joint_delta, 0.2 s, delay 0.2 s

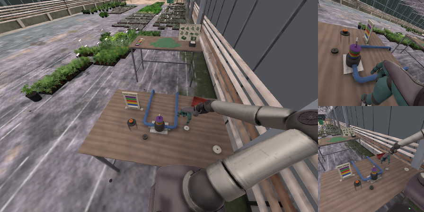R joints 61 51 60 110 -6 31 -53, 472 24 130, -20 18 -96, 69 73 0, 43, tips 15 6 124, 15 84 125, 6 43 74, -10 40 66, -21 39 60. Torso joints 745. Base. Camera 20 159 778, 66 5 -75, 8 -100 0

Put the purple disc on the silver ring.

R396434569464530576557499t500501500i500501500m500500499r499500500l500500501 B500500500
